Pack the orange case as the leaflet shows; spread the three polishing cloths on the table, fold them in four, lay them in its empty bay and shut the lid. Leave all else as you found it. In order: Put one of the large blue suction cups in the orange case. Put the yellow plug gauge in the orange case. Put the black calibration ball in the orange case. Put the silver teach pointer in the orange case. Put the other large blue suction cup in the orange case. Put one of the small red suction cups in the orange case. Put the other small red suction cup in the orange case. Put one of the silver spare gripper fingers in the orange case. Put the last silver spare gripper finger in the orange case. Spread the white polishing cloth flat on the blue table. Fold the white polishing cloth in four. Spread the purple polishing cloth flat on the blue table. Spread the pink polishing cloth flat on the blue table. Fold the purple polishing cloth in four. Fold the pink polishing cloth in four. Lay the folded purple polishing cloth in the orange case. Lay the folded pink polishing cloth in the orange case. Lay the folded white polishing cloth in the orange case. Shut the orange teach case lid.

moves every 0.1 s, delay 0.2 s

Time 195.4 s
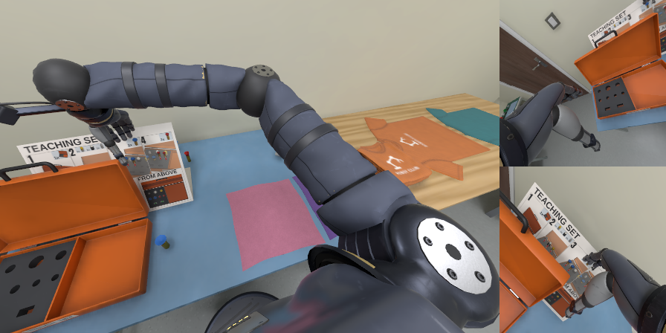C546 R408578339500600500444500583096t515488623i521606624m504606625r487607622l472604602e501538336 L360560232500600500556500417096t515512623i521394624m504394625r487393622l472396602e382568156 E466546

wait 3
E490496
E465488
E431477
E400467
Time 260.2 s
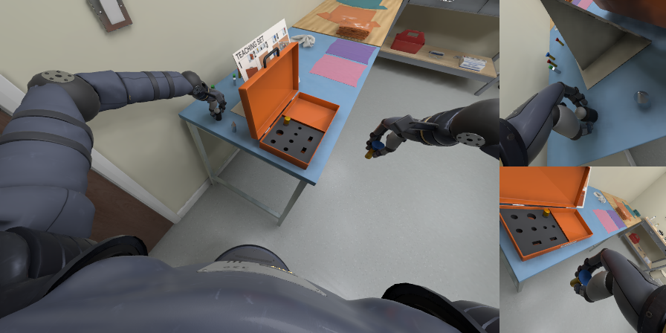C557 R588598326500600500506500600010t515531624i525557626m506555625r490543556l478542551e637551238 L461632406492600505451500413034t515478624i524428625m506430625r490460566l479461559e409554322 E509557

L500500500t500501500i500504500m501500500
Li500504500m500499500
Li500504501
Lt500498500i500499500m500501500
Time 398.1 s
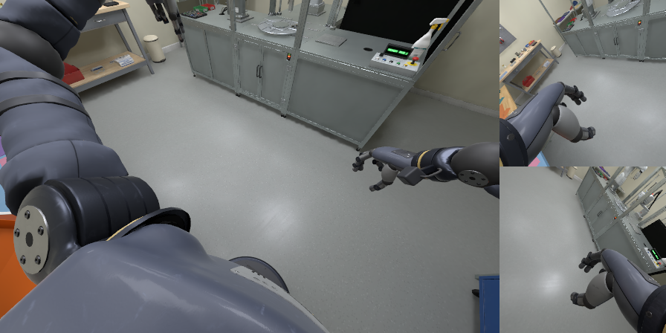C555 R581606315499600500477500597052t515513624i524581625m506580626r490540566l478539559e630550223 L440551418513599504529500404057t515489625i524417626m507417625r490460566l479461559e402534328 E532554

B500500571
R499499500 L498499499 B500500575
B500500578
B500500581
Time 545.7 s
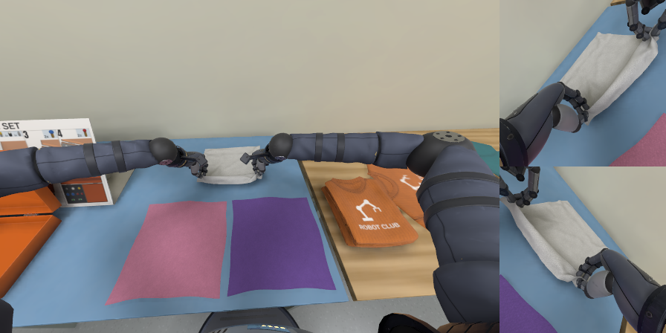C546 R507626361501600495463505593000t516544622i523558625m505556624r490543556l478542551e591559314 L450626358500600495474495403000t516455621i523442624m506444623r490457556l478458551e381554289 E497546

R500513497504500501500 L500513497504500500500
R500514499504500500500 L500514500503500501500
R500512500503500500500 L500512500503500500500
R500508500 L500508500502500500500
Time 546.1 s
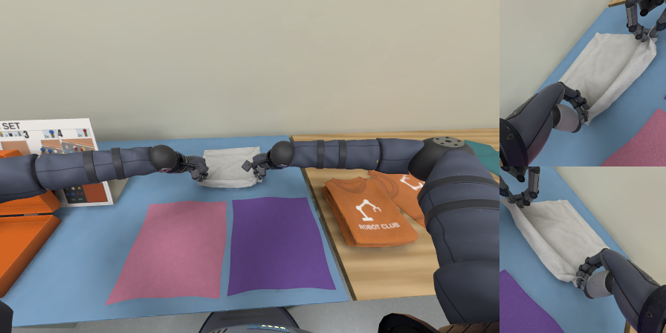C546 R507629359500600499462501593000t516544622i523558625m505556624r490543556l478542551e592562313 L450630356501600499474499404000t516455621i523442624m506444623r490457556l478458551e380557288 E497546

R501505500501500500500 L500505499
R500503499t500502499i500497499m500499499r500499502l500499501 Lt500501500i500502500m501500500r500501502l500501501
R500501498t499494501i500501500m501504501r500498506l501498505 L500501499t499510502i500497501m501495501r500502506l501502505
R500500497t499487503i501506501m501508502r500498509l501497506 L500501497t499515503i500494501m501492502r500503507l501503506
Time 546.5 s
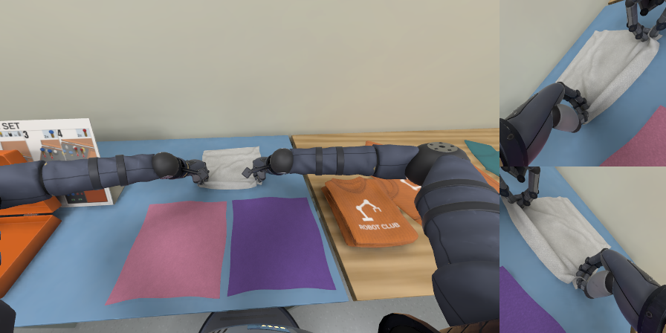C546 R507633359500600502462498592000t516544622i523558625m505556624r490543556l478542551e592565312 L450633356500600501474501404000t516455621i523442624m506444623r490457556l478458551e380560288 E497546

R501500497t499487503l501498506 L500500496t499515503i500494501m500492502r500501507l501502506
R501500497t500486502i501509501m500507501l500499504 L500500496t500511502i500493501m500490502l500501504
R501501496i500503500m500503500r500500502l500500502 L500501497m500490502r500500502l500500502
R500502496t500487500i500505500m500505500l500500502 L501501497500500500500t500505500i500495500m500489501r500500502l500500502
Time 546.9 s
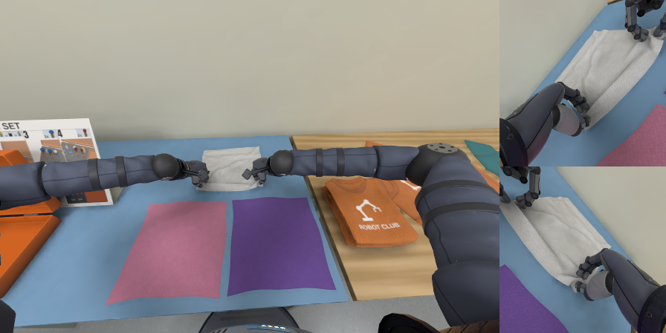C546 R507633358500600503462497592013t515535624i524562625m506562625r490540564l479539557e593565312 L450633355500600501474501404015t515467623i523437625m506439624r490460563l479461557e380560288 E497546

R500502496t500491500i500501500m500502500 L501501496t500505500m500491501
R501502496t500488500i500505500m500506500 L500502496t500508500i500496500m500490501
R501502497t501491500 L500501497t500508500i500496500m500491501
R501502497t501490500i500506500m500506500e501497500 L500501497t500508501i500496500m500491501
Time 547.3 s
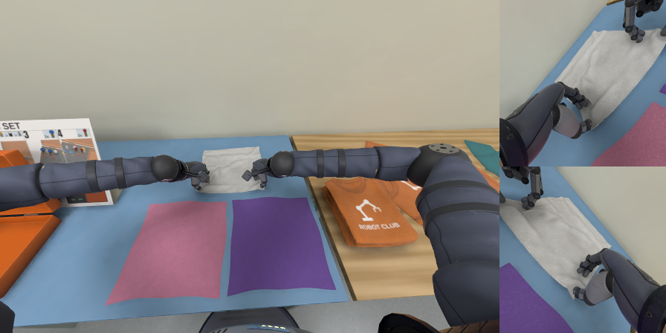C546 R507633357500600502462498592030t515523624i524568626m506568626r490540566l478539560e593566312 L451633353500600502474502404029t515474624i523431625m506429625r490460566l479461560e379560287 E497546

R501502496t501492500i500505500m500504500 L500502497t500506501i500496500m500492501e500498500
R500502496 L500502496t500502500m500495501
R500502496 L501501496t500499500m500497501
Rt500499500 L500502497m500500501
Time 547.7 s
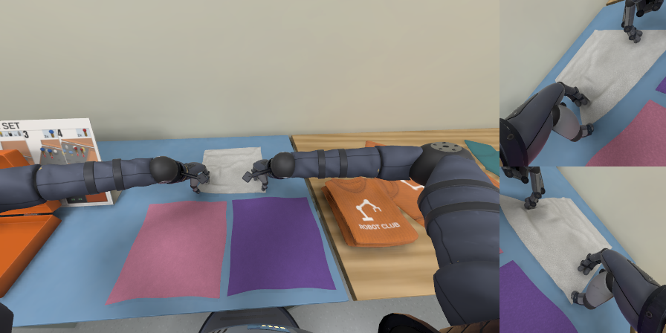C546 R508633355500600502462498592044t515515624i524574626m506574625r490540566l478539560e594564312 L451633352500600502474502404044t515483624i523426625m506421625r490460566l479461560e379560287 E497546

R501502498t500505500i499497499m500497499l500500499 L500502498m500502501
Rt500512499i499495499m500495498r500500498l501500498 Lm500503500
Rt501517498i499492499m500493498r500500497l501500497 Lm500504500
Lm500505500
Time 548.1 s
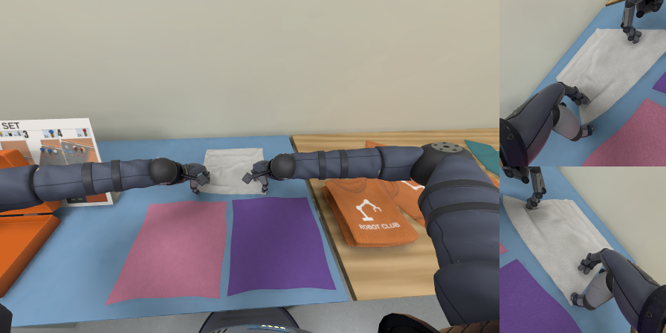C546 R508633354500600502462498592046t515513624i524575625m506574625r490540566l478539560e594565312 L451633351500600502474502404045t515482624i523425625m506419626r490460566l479461560e378559286 E497546

R500501500t501507500m500496500r500500497l501500497
Rt500501501r500500497 L500502499m500504500
Rt499498501m500499501l500500498 Lm500503500
Rt499497501i501499501m500499501r500501497l500501498
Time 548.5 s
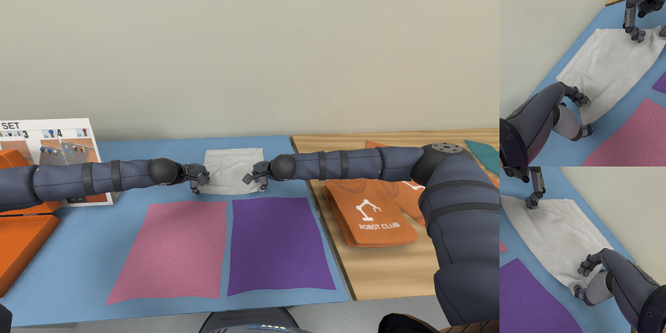C546 R508633354500600502462498592023t516529622i523567624m506567623r490540563l479539557e594565312 L451633350500600502474502404043t515482624i523425625m506423625r490460566l479461560e378559286 E497546

Rr500501499l500501499
Rt500497501l500501500
Ri500499500m500499500r500500501l500500501
R500498500t500497501i500501500m500501500r500500502 L500499500
R500495500t500497501i500502500m500503501r500499503l500500502 L500495500i500499500m501499500
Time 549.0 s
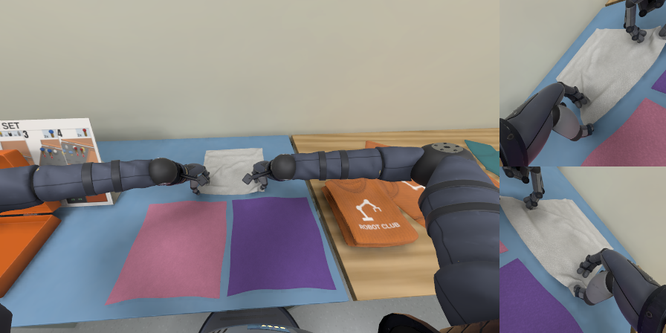C546 R508633354500600502462498592023t515528623i524566625m506566625r490541560l479540554e594565312 L451633350500600502474502404042t515482624i523425625m506426625r490460566l479461560e378559286 E497546

R500488501t500491501i500509500m500510501r500498503l500500502 L500490501500499500500
R501483503t500498500i500503500m500504500r500499503 L499485502t500501500m500498500
R502480509500502500500t500493500i500508500m500507500l500500502 L499483507500498500500
R503480516500505500500t500499500i500502500m500501500r500500502 L498482513500496500500i500499500m499498500
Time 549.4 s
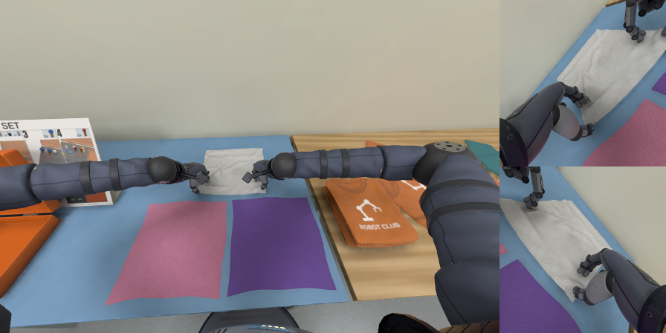C546 R508631354500600502462498592030t515524624i524569625m506569625r491540563l479540556e594563311 L451631350500600502474502403042t515482624i523424625m507425625r490460566l479461560e378558285 E497546

R504483521500506500500t500495500i500505500m500505500r500500502l500500502 L497482518500494500500t500501500m500499500
R505485524500506500500t500498500i500501500m500502500r500501501 L497484521500493500500i500499500m500499500
R506487524499506500500t500497500i500502500m500503500l501499501e496490502 L497485522500493500500e510489510
R506486524500507500500i500502500e494490503 L497486521500493500500t500501500i500499500e510490510
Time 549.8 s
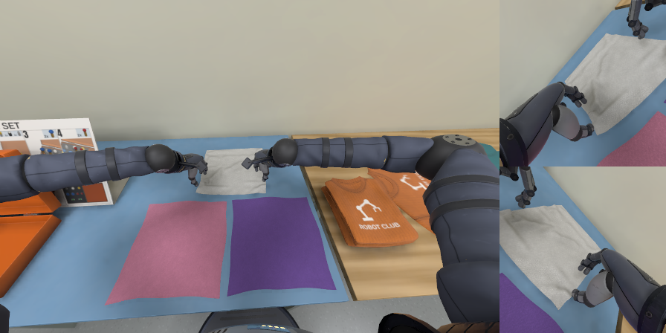C546 R509623360500600502467498594041t515519624i524575625m506575625r491539565l478540558e594560312 L450624355500600502480502402044t515483624i523424625m506423625r490460566l479461560e379555287 E497546

R505487522500506500500e494493503 L497488519500493500500
R503489519500505500500i500501500e494496503 L498490517500494500500
R503492514500504500500e496497502 L498492513500495500500
R503495510500503500500e497497501 L499494510500497500500e503499503
